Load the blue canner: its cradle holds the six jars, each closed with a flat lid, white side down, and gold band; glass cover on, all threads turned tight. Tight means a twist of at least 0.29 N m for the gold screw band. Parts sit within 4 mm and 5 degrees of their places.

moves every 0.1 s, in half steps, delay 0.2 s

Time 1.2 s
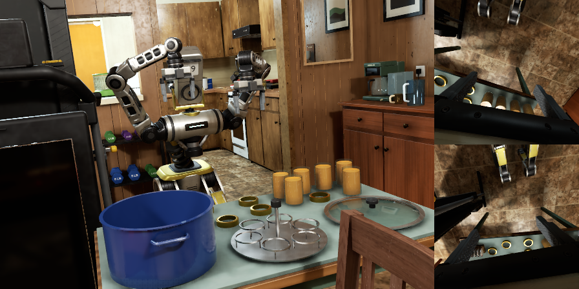C511 R462524665500600500590500543110e397497681 L534543669500600500590500543110e554502737

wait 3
Re496494498 L500502500e504494500
R500502500 Le506488500
Re492486496 Le506486502
Re492486496 Le506484500
Re492482496 Le506482500
Re492480496 Le508478500
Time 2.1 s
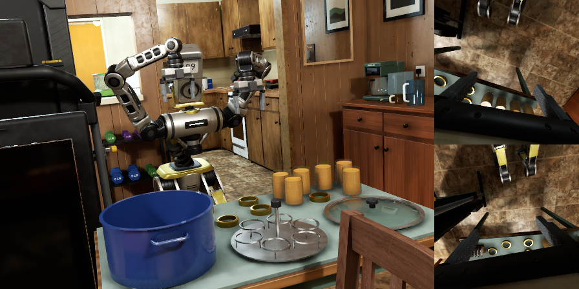C511 R462525665500600500590500543110e396495681 L534544669500600500590500543110e555500737

Re490476494 Le508476500
Re490474494 Le510474500
Re490472494 Le510472500
Re490470492 Le510470498
Re490468492 Le510468498
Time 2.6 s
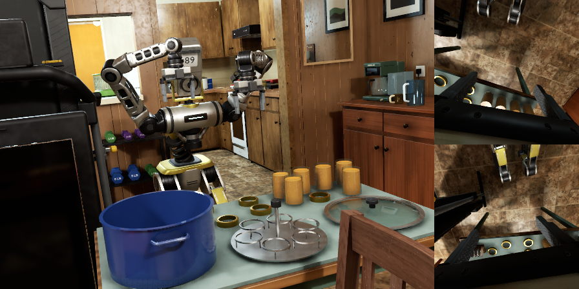C511 R462525665500600500590500543110e394489680 L534543669500600500590500543110e557494737

Re490468492 L500502500e510466496
Re492466492 Le508466496
Re492466490 Le508466496
Re494466490 Le508468494
Re494466490 Le508468494
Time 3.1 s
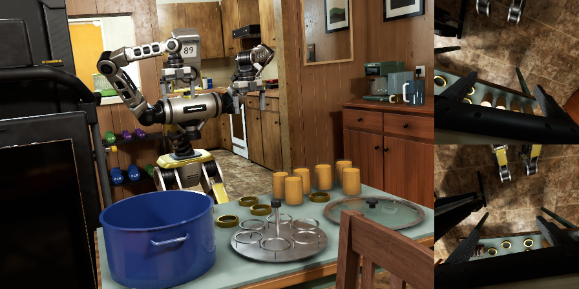C511 R462525665500600500590500543110e392481677 L534544669500600500590500543110e559485736

Re496466490 Le508468492
Re496466490 Le508468492
Re498466490 Le506468492
Re498466490 Le506468492
Re500466490 Le506468490
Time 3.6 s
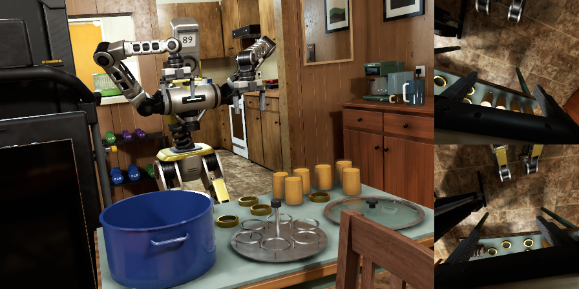C511 R462525665500600500590500543110e390472675 L534544669500600500590500543110e562477734

Re500464490 Le506468490
Re502464490 Le504468488
Re502464490 Le504468488
Re502464490 L500498500e502468488
Re504464490 Le502470488
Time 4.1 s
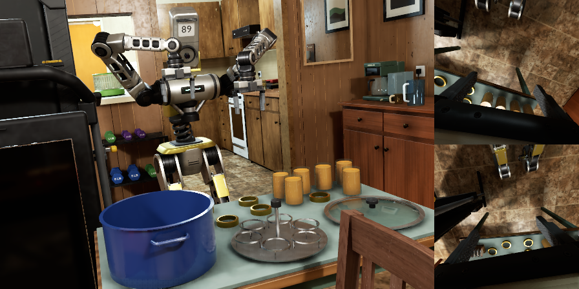C511 R462525665500600500590500543110e390462672 L534544669500600500590500543110e563468732

Re506466490 Le502472488
Re504470490 Le502476488
R500498500e504476492 Le502480490
Re504482494 Le500484494
Re502486496 Le500488494
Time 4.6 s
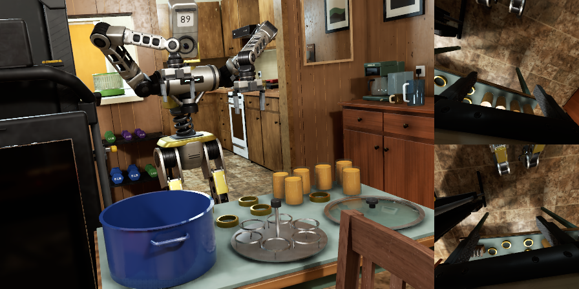C511 R462525665500600500590500543110e392453669 L534544669500600500590500543110e564460728

R500498500
Re502490498 L500498500e500492496
hold
hold
hold
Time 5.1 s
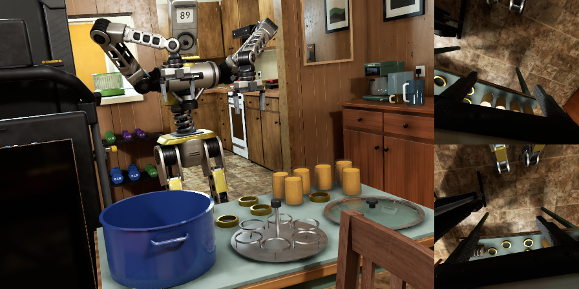C511 R462524665500600500590500543110e392450668 L534543669500600500590500543110e564458727

hold
R512500512506506496466e500510486 L508502506500492500478
R527500527514512490500e503520474 L520506515500484500500e522508515
R551500550529524483500e509522472 L541514527500468500500e543524531
R574496570543536475500e517518476 L561524540500454500500e559536548
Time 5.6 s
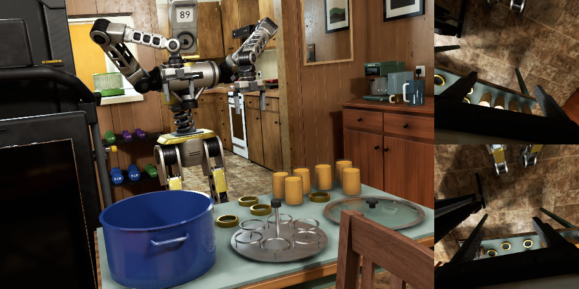C511 R463525667502600503591497541081e393450667 L535544670500600500588500547097e564457727

R598484583557550472500e525518475 L578530552500440500500e570554566
R613470585567562472500e531520473 L586534561500434500500e576570580
R622456574573570476500e533520473 L582532557500436500500e564572580
R624446554575576482500 L571528546500446500500e544562567
R619442528576580488500 L549518531502462500500e527542547
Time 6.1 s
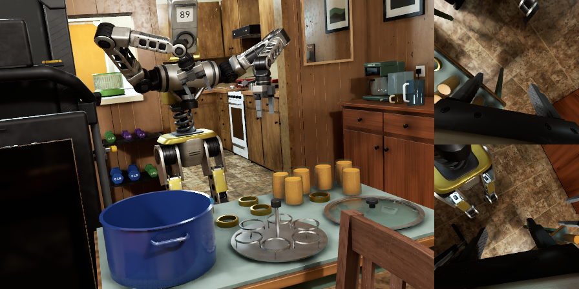C511 R487521686533586540594468491076e398455660 L553551682500600500556500583088e580469741

R614444503576582492500 L529512521502476500500e513526526
R609450479574582498500 Le506512512
R601460461574582504500
R590474443574584508500 L500498500
R578488428574584510500
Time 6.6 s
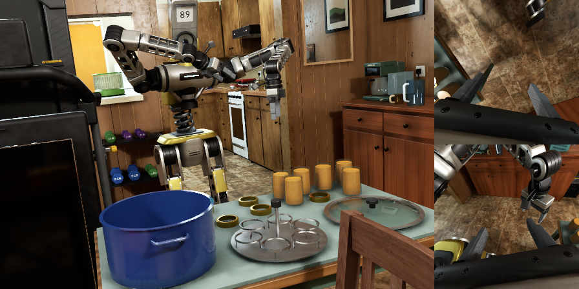C511 R517507688573550546556496417076e407459655 L563555688500600500533500594088e587479753

R565506418572584514500
R551520411571582518500
R535538409569582520500
R519552413567584524500 L500500500
R500568420565584528500e555464538
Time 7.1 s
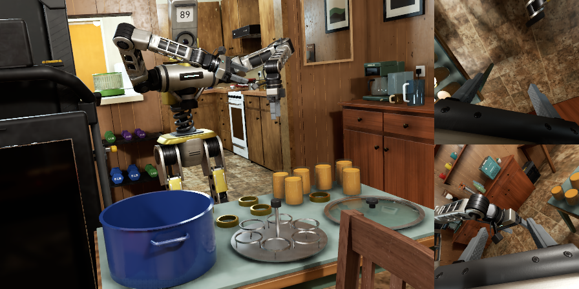C511 R535507668590541512484558420076e418458655 L563555688500600500534500594088e587479753

R488572432561580528500
R485558456543558521500
R487534478524534515500
R488524490516522510500
R488522492514520508500
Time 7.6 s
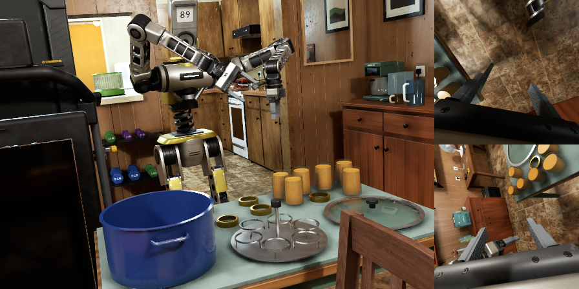C511 R534523652577562482436575484076e431450664 L563555688500600500534500594088e587479753

R488522494514518508500
R488522494516518510500
R490520492514520508500
R494518490512522506500e497514476
R472540491526536517500e459554405
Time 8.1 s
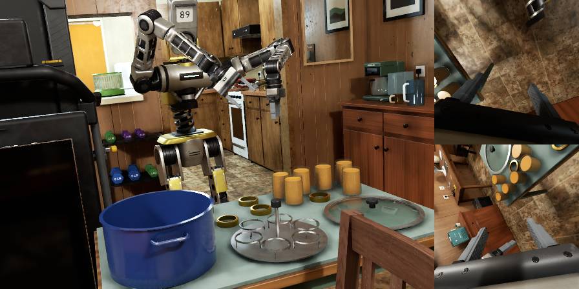C511 R531529649567571478429570506076e440444675 L563555688500600500534500594088e587479753

R440572496545560533500e463576395
R424584514555574544500e494564434
R419576532553576550500e517542470
R423560544547568549500e526526489
R431542546539558543500e524520495
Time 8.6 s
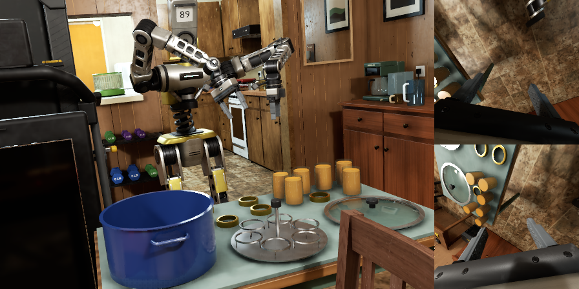C511 R519544650536591480431540560076e437455661 L563555688500600500534500594088e587479753

R449524538527542533500
R467512529517526523500
R484506516510512512500e502514490
R494502506
hold
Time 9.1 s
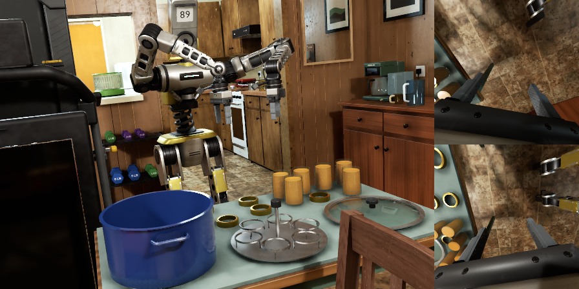C511 R505552660501600499456501590076e442460659 L563555688500600500534500594088e587479753

R500500500500500500500
hold
B502500496
B508500485
B515500471
B522499456
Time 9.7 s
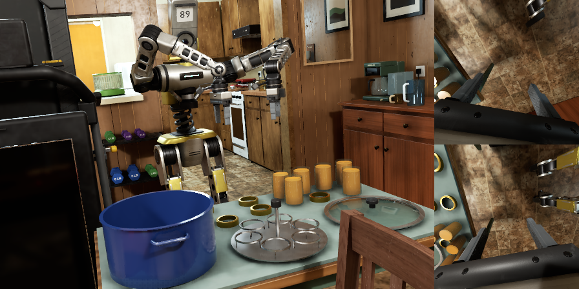C511 R504552660500600500457500590076e442461657 L563555688500600500534500594088e587479752

R498500496 L498500496 B529498444
L498500496 B534498435
B536498429
B537498426
B537497426
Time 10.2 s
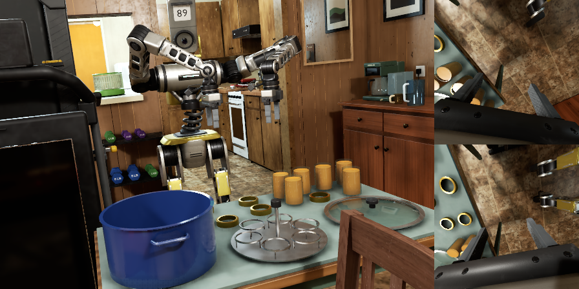C511 R492552642500600500473500596076e430461650 L555555660500600500549500587088e590479719

B536497430
B532498437
B527499447
B521499458
B514499472
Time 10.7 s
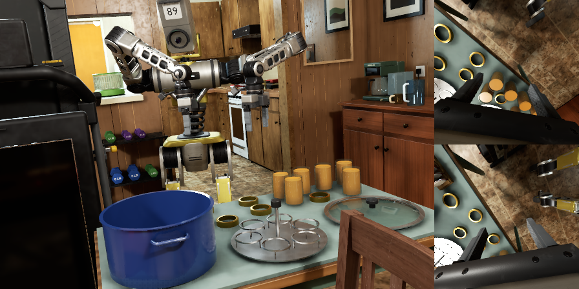C511 R469552619500600501499499600076e411461644 L534555620500600501570500571088e583479668

R502500500 B507500487
L504498504 B508500497
B518500501
L500502498 B534500501
R498504494 B548500500
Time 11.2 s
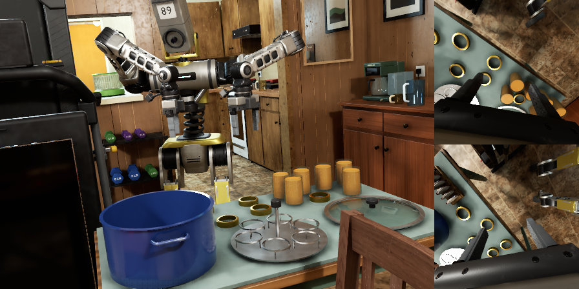C511 R460552612500600500508500600076e404461642 L524555607500600500577500564088e578479651

B557500499
L500500498500498500500 B558500500
B555500500
B546500500
B533500500
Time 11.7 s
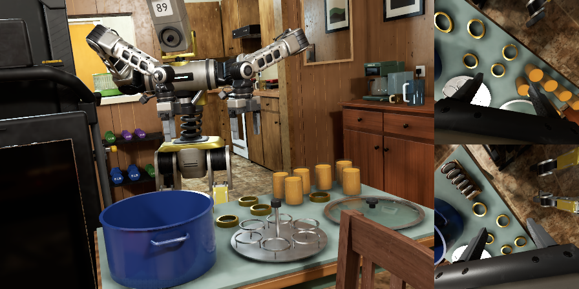C511 R458552588500600500508500600076e403461617 L523555583500600500576500565088e576479627

B517500500
B507500504
B508500517
B518501534
R502502496 L504504496 B529502550
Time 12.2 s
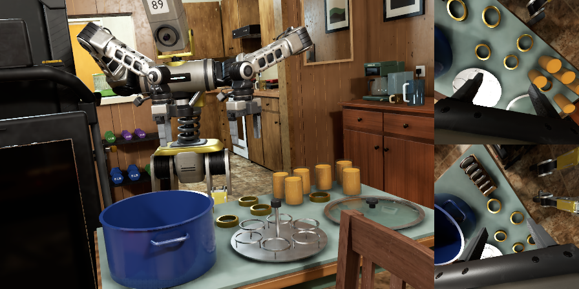C511 R457552572500600501507499600076e402461601 L522555567500600500576500565088e575479611

L504504496 B537502561
R504500498 B541502567
L500500502 B541502569
B539502566
B534502558
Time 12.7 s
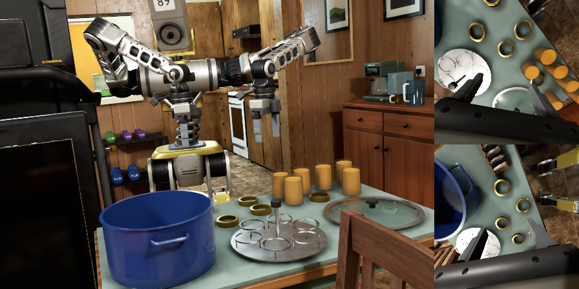C511 R476552558500600500489500599076e416461576 L541555565500600500562500578088e585479618

B527502546
R498500502 B518501531
L498498500 B508500514
R496500502
R496498500 L496498500
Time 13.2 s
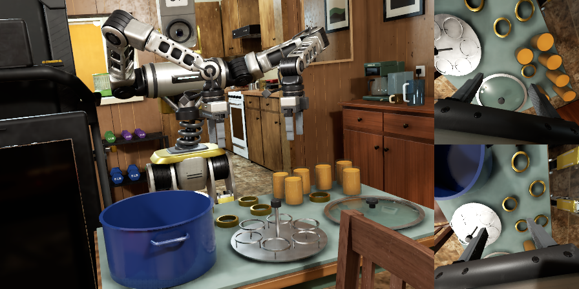C511 R499552545500600501470499595076e437462552 L561555565500600500546500589088e594479626

hold
hold
R500500500
hold
hold
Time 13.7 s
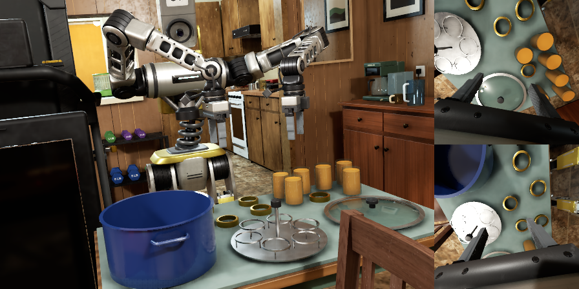C511 R499552545500600500469500595076e437462551 L561555565500600500546500589088e593479626

hold
R506506492498490498480 L500510506500502500496
R512514484494478498500 L500524514e508522506
R523526471488460496500 L499548526500504500500e516542514
R535538457482444493500 L497570536500508500500e519556521
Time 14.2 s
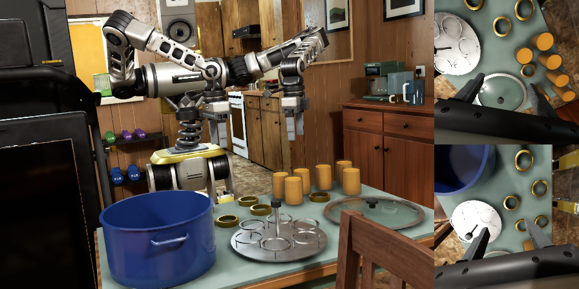C511 R500553544501600499465501594056e437462551 L560556566500600500546500589084e594479626

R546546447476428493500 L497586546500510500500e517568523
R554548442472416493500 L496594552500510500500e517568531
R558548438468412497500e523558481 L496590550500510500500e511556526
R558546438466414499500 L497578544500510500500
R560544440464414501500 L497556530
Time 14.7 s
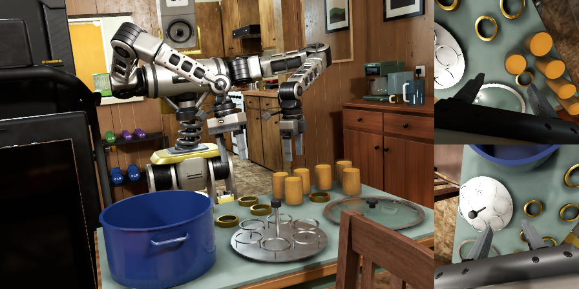C511 R511564531511598483418519554056e442471548 L560577577500600500553500585084e598494631

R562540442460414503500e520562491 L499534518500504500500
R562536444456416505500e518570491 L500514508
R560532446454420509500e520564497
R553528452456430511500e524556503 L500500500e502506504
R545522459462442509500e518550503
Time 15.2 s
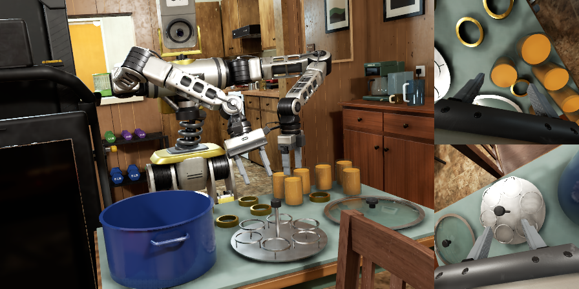C511 R526575516528589465406520474056e448489544 L559588583500600500557500582084e599500634

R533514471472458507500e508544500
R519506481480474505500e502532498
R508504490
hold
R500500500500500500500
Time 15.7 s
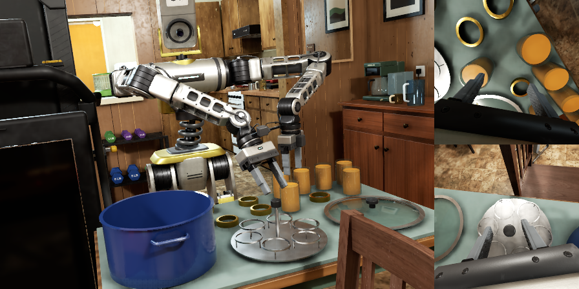C511 R535579508538581456424500435056e452501544 L560587583500600500557500582084e599501634

hold
R500500500
R500502500 L500500498500498500500
R500512500 L494500486500494500500
R500524500 L489500470500486500500
R498540500 L480498445500474500500
R498546500500500498500 L474498429500466500500
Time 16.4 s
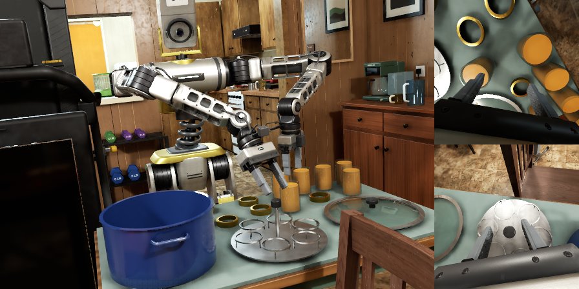C511 R535580507538581455424500435056e452502545 L559588582500600500555500583084e599501633

R500540502 L476500437500472500500
R500526500 L483500457498480500500
R500512500 L493498480
R500504500500500500460 L498500494
R500498500500500500460
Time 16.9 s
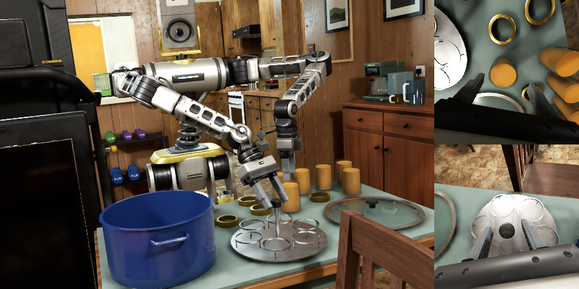C511 R535590507539581455424501435056e453509546 L554587567500600500534500594084e595501618

R500498500500500500461 L500500500500500500500
hold
hold
R500496500
R500492500
R500480500
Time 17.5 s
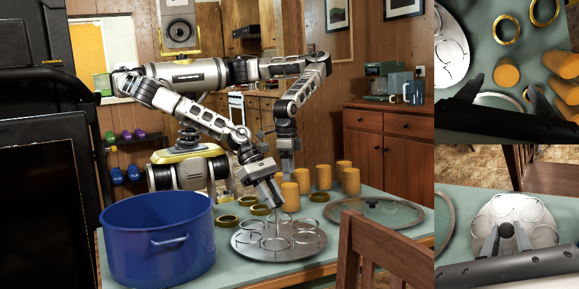C511 R535590508539581456424500435027e453509546 L553587566500600500533500594084e594502617

R500462498
R500436500
R500410500
R500398500
R498394500 L500500500
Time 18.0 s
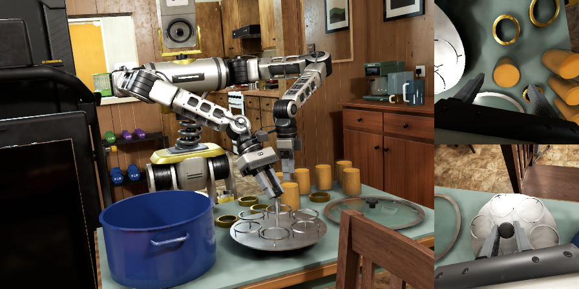C511 R535581508538581456424500435027e451504544 L553587566500600500533500594084e594502617

R490396500500504500500
R478400495502508500500
R456410491504516502500
R434422486504526502500e456442499
R419436482504532502500e448444500
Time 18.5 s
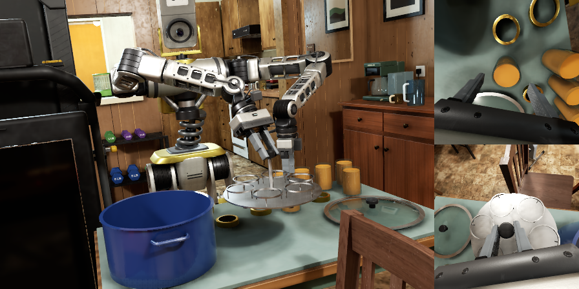C511 R532554507536582455421501438027e445489543 L553587566500600500533500594084e594502617

R409448481504536502500e444454500
R401460479504538502500e442460502
R395470479504540502500
R393482477502542502500
R393492477500542502500
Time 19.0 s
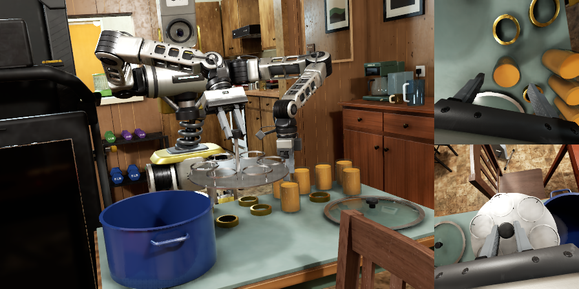C511 R509539502520584449406501465027e431475543 L553587566500600500533500594084e594502617

R391504477498542502500e446486504
R393512481498542502500e450492504
R395522481496540502500e452500503
R399532481496538502500e456508501
R405538481494536500500e462512499
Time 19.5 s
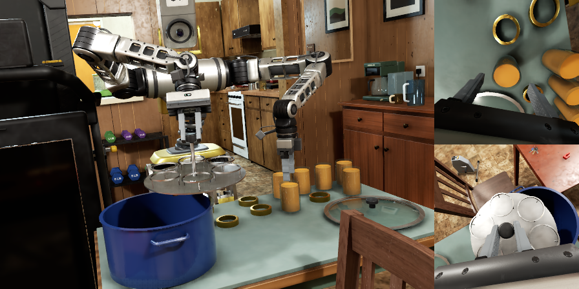C511 R480540497498584445400500503027e416471544 L553587566500600500533500594084e594502617

R414540485494534500500e462526495
R436532490494524502500e466532493
R460522493496514502500e482528493
R484508498498506500500
hold
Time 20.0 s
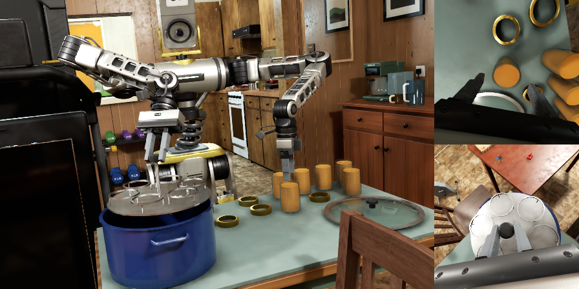C511 R458549493482581444405500531027e405477543 L553587566500600500533500594084e594502617

hold
hold
R500510500 L500510500
R500526500 L500522500
R500548500 L500538502
R500560502502500500500 L500544502
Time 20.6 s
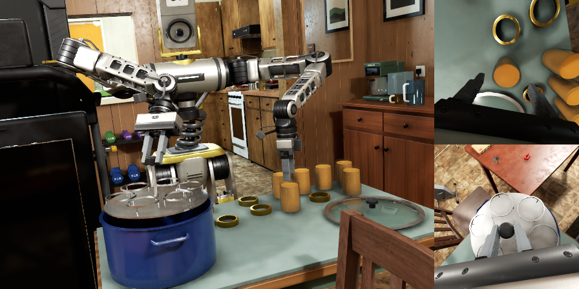C511 R457551492481581444405501533027e404479543 L553588566500600500533500594084e594502617

R500568502e506550486 L500536502
R500570500e508556486 L500522500500500502500
R500570502 L500510500
R500568502 L500504500500500500468
R500564502502500500500
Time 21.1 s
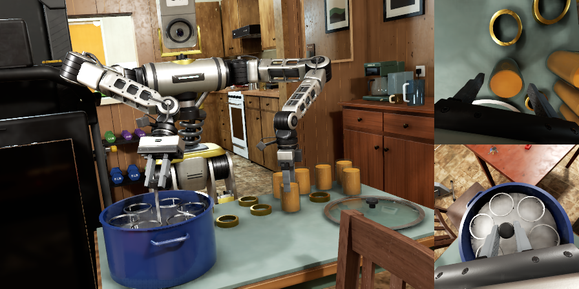C511 R457568492481581445406500533027e406489539 L553597566500600500533500594084e593506615

R500558502
R500546502
R502536502e500540500 Le500502500
R500528500 L500496502
R498522502 L500492500
